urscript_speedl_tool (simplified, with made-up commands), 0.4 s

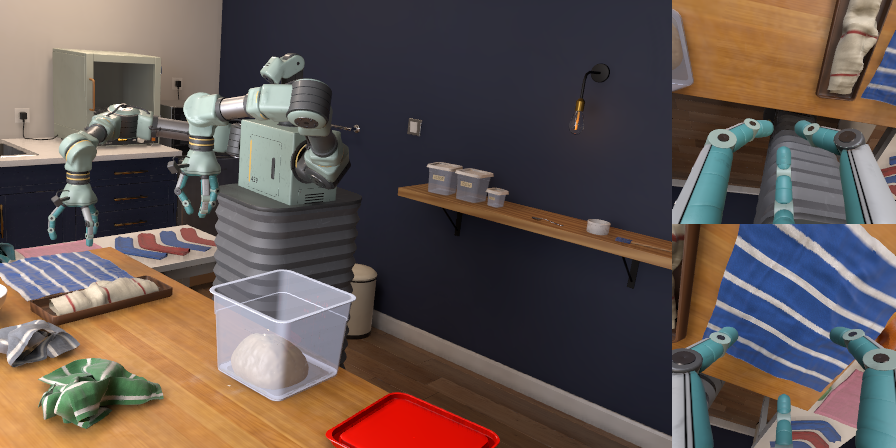R -665 569 1815, 0 100 1, -69 0 72, 113, tips 0 -65 147, 56 32 147, -56 32 146. L -300 418 1624, 0 100 1, -100 0 8, 30, tips 0 23 147, 20 -11 147, -20 -12 147. Base. Camera 1579, 2 25 97, 100 -9 0

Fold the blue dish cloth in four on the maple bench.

right: speedl(in_tool([-0.001, 0.004, 0.001, 0.01, 0.00, 0.00]), a=5)
right: rq_move(51)
right: set_thumb([0.000, 0.000, 0.000])
right: set_index([0.000, 0.000, 0.000])
right: set_middle([0.000, 0.000, 0.000])
left: speedl(in_tool([-0.004, 0.003, -0.001, 0.00, 0.00, 0.00]), a=5)
left: rq_move(202)
left: set_thumb([0.000, 0.000, 0.000])
left: set_index([0.000, 0.000, 0.000])
left: set_middle([0.000, 0.000, 0.000])
set_base([-0.030, -0.217, -0.117])
